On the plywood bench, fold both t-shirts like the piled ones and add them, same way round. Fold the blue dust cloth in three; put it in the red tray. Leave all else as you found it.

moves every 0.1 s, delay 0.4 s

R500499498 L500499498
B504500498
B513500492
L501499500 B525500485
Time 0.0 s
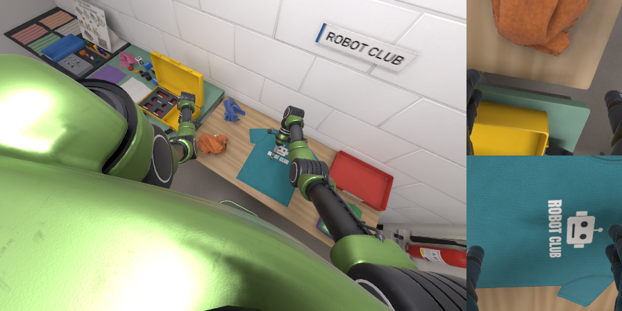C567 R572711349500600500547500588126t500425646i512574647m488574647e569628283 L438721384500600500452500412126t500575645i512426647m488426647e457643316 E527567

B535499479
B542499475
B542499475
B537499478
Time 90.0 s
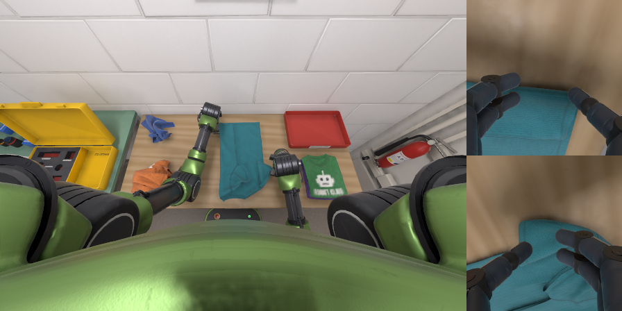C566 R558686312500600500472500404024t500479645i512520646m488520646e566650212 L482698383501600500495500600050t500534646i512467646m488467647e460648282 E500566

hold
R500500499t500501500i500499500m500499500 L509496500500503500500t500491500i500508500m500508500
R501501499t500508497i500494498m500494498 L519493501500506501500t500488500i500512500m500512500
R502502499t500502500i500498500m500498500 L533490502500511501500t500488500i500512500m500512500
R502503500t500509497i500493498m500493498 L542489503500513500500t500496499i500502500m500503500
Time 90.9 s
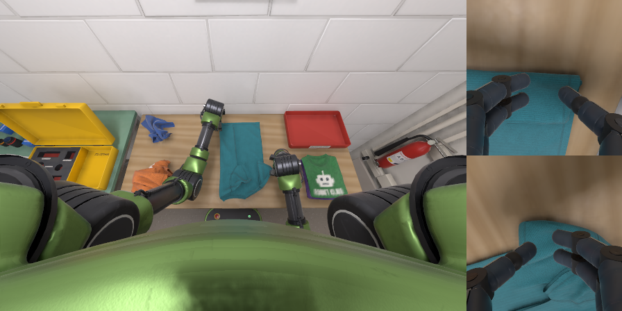C566 R558686312500600500472500404016t500484644i512516646m488516646e565649212 L490693384500600500505500600027t500522646i512478646m488478647e463647285 E500566

R500505500 L552498505500512500500t500496499i500504499m500504499
R499506500 L552499506500511499500t500506503i500497502m500497502
R499506501 L552501506500509499500
R498507501 L552502506500508499500
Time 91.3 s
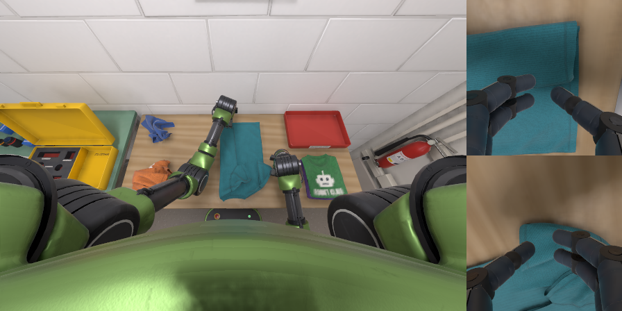C566 R558688312500600500472500404019t500481646i512518646m488517646e565649211 L505691385499600500519500598012t500513643i512484645m488484645e467644288 E500566

R498507501 L552503505500508500500
R498509501 L552504506500508500500
R499513501 L550509506501509499500
R499516501 L546514506501509499500
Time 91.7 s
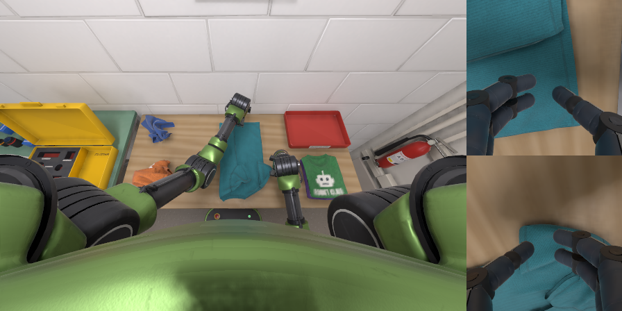C566 R558690312500600500472500404020t500481646i512518647m488518646e565649211 L522691387499600500531501595018t500518645i512483646m488483646e475639294 E500566

R499516500 L534518503501507499500
R499514499 L522518502500505499500
R499509499 L510513500
hold
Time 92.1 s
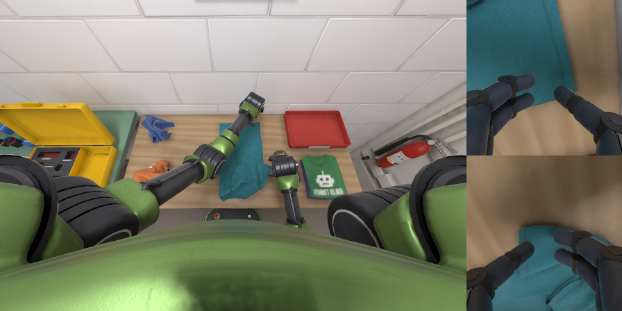C566 R558694313500600500472500404020t500481646i512518647m488518646e565650211 L539694389499600500540501592020t500519646i512482647m488482647e484631300 E500566

R499501499
hold
hold
hold
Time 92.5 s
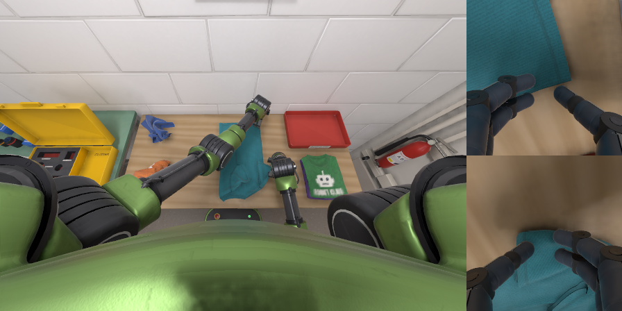C566 R558698313500600500472500404020t500481646i512518647m488518646e565649211 L547699390499600500545501589020t500519646i512482647m488482647e491623305 E500566

hold
L498499499
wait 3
R500504501 L498503500
R500508502 L497507501
R500515504 L497512503501501500500
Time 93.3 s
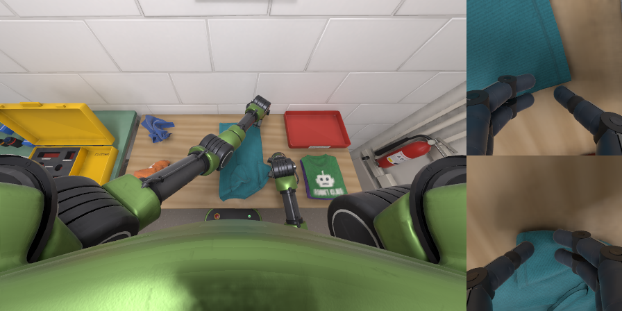C566 R558698313500600500472500404020t500481646i512518647m488518646e565649211 L547700390500600500545500589020t500519646i512482647m488482647e491623305 E500566

R500518506 L497515504
R501517506 L497514505
R501514504 L497511503
R500508502
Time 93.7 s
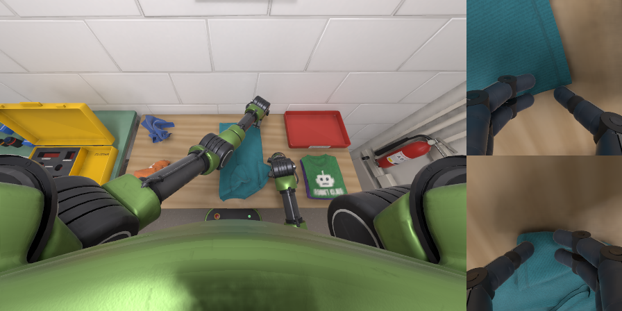C566 R558701314500600500472500404020t500481646i512518647m488518646e564650212 L547702390500600500545500589020t500519646i512482647m488482647e491622307 E500566

hold
R499501500501500500500 L499500499
R499500499
hold
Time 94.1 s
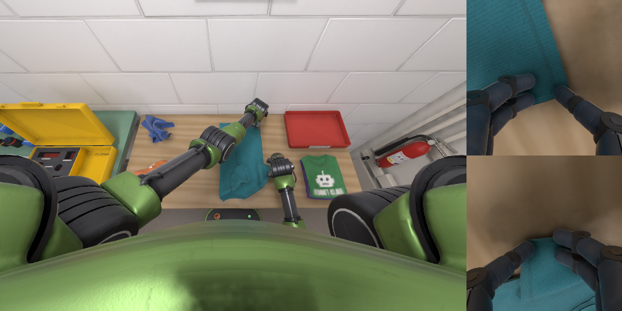C566 R559706316500600500472500404020t500481646i512518647m488518646e564650213 L546706392500600500546500589020t500519646i512482647m488482647e493616310 E500566

hold
hold
hold
R499500499 L498500498
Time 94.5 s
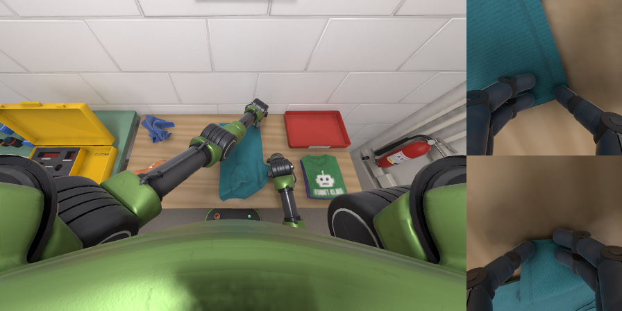C566 R559706316500600500472500404020t500481646i512518647m488518646e564650213 L546706392500600500546500589020t500519646i512482647m488482647e493615311 E500566

R499502499 L498501498
L499502498
R499503499 L499502499
L499502499
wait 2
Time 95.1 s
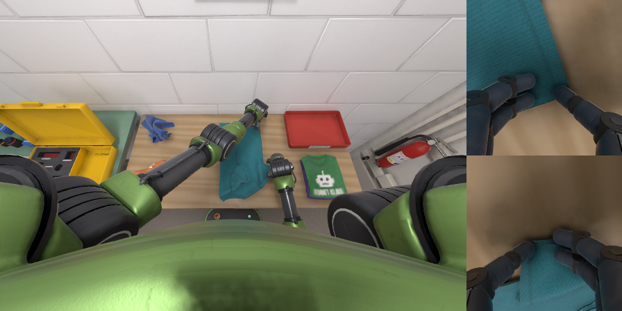C566 R559707316500600500472500404020t500481646i512518647m488518646e564650213 L546707392500600501546500589020t500519646i512482646m488482647e493615311 E500566

Rt500500499
hold
hold
hold
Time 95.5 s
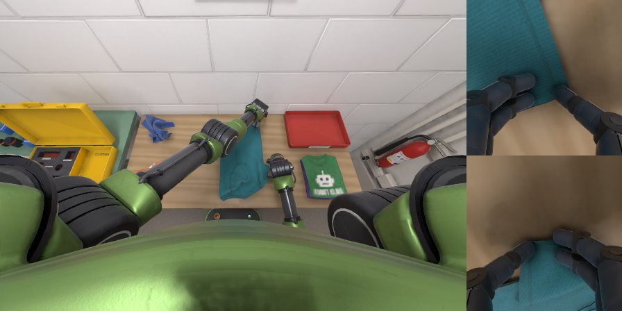C566 R559707316500600501472501404020t500481646i512518647m488518646e564650213 L546707393500600501546500589020t500519646i512482646m488482646e495612313 E500566

Rt500503500i500496500m500497500 Lt500496500i500504500m500504500
Rt500503501i500495500m500496501 L498501497t500495500i500505500m500505500
R499501498t500503501i500495500 L497501496t500495500
R499502497t500504500i500495500m500496500 L497502495t500495500i500505500m500505500
R499502495t500505500i500495500m500495500 L497502495t500495500i500505500m500505500
Rt500505500i500495500m500495500 L497502495t500495500
